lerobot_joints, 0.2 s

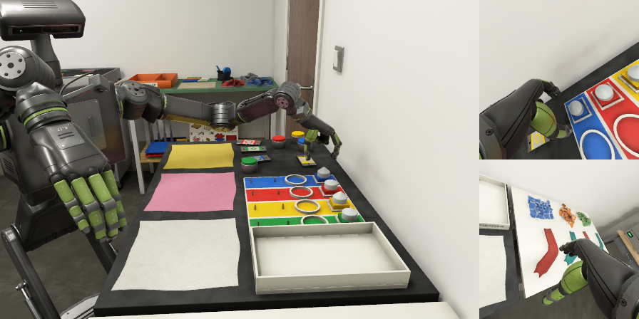R joints 95 41 -66 102 -113 97 -126, 527 -172 230, 0 0 -100, 100 0 0, 96, tips 15 -12 123, 21 106 124, 4 106 125, -13 107 122, -28 104 102. L joints 48 60 -23 83 36 -88 44, 536 550 90, 2 3 -100, -72 -70 -3, 65, tips 15 -7 124, 23 -87 125, 7 -87 125, -10 -40 66, -21 -39 59. Torso joints 346. Base. Camera 978 -369 494, -60 70 -38, 77 64 -2
{"right_j1.pos": 95.1, "right_j2.pos": 41.2, "right_j3.pos": -65.7, "right_j4.pos": 102.1, "right_j5.pos": -112.6, "right_j6.pos": 96.6, "right_j7.pos": -125.5, "right_grip.pos": 100, "right_thumb_x.pos": 14.9, "right_thumb_y.pos": -12.0, "right_thumb_z.pos": 123.1, "right_index_x.pos": 21.1, "right_index_y.pos": 105.6, "right_index_z.pos": 124.2, "right_middle_x.pos": 3.9, "right_middle_y.pos": 106.3, "right_middle_z.pos": 125.3, "right_ring_x.pos": -12.5, "right_ring_y.pos": 106.7, "right_ring_z.pos": 121.6, "right_little_x.pos": -28.2, "right_little_y.pos": 104.4, "right_little_z.pos": 102.2, "left_j1.pos": 48.0, "left_j2.pos": 60.3, "left_j3.pos": -22.8, "left_j4.pos": 83.4, "left_j5.pos": 36.1, "left_j6.pos": -87.7, "left_j7.pos": 44.0, "left_grip.pos": 68, "left_thumb_x.pos": 15.3, "left_thumb_y.pos": -6.6, "left_thumb_z.pos": 124.1, "left_index_x.pos": 23.4, "left_index_y.pos": -86.9, "left_index_z.pos": 125.2, "left_middle_x.pos": 6.6, "left_middle_y.pos": -87.1, "left_middle_z.pos": 125.1, "left_ring_x.pos": -9.7, "left_ring_y.pos": -39.8, "left_ring_z.pos": 65.7, "left_little_x.pos": -21.1, "left_little_y.pos": -39.0, "left_little_z.pos": 59.5, "t1.pos": 346.4, "forward.pos": 0.0, "left.pos": 0.0, "turn_left.pos": 0.0}

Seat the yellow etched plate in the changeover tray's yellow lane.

{"right_j1.pos": 95.0, "right_j2.pos": 41.2, "right_j3.pos": -65.7, "right_j4.pos": 102.0, "right_j5.pos": -112.6, "right_j6.pos": 96.6, "right_j7.pos": -125.6, "right_grip.pos": 100, "right_thumb_x.pos": 14.9, "right_thumb_y.pos": -12.0, "right_thumb_z.pos": 123.1, "right_index_x.pos": 21.1, "right_index_y.pos": 105.6, "right_index_z.pos": 124.3, "right_middle_x.pos": 3.9, "right_middle_y.pos": 106.3, "right_middle_z.pos": 125.3, "right_ring_x.pos": -12.6, "right_ring_y.pos": 106.7, "right_ring_z.pos": 121.6, "right_little_x.pos": -28.2, "right_little_y.pos": 104.3, "right_little_z.pos": 102.2, "left_j1.pos": 42.9, "left_j2.pos": 65.5, "left_j3.pos": -19.4, "left_j4.pos": 84.7, "left_j5.pos": 40.3, "left_j6.pos": -85.2, "left_j7.pos": 42.7, "left_grip.pos": 69, "left_thumb_x.pos": 15.4, "left_thumb_y.pos": -6.2, "left_thumb_z.pos": 124.1, "left_index_x.pos": 23.4, "left_index_y.pos": -87.1, "left_index_z.pos": 125.1, "left_middle_x.pos": 6.5, "left_middle_y.pos": -87.3, "left_middle_z.pos": 125.2, "left_ring_x.pos": -9.7, "left_ring_y.pos": -39.8, "left_ring_z.pos": 65.6, "left_little_x.pos": -20.9, "left_little_y.pos": -38.9, "left_little_z.pos": 59.6, "t1.pos": 346.4, "forward.pos": -0.1, "left.pos": -0.1, "turn_left.pos": 0.0}
